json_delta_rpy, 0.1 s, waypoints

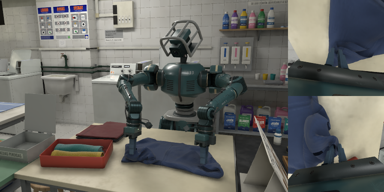R 651 -133 882, 21 1 -98, 98 -1 21, 13. L 646 199 877, 20 1 -98, -92 33 -19, 12. Base. Camera 1692 272 1397, -93 -31 -22, -31 95 -2

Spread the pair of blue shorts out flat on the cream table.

{"right": {"position": {"x": -0.9, "y": 0.0, "z": 1.1}, "rotation": {"roll": 0.0, "pitch": 0.2, "yaw": 0.0}, "grip": 0.11}, "left": {"position": {"x": -0.2, "y": -0.1, "z": 0.1}, "rotation": {"roll": 0.0, "pitch": 0.2, "yaw": 0.0}}, "base": {"forward": 0.1, "left": -0.3, "turn_left": 0.0}}
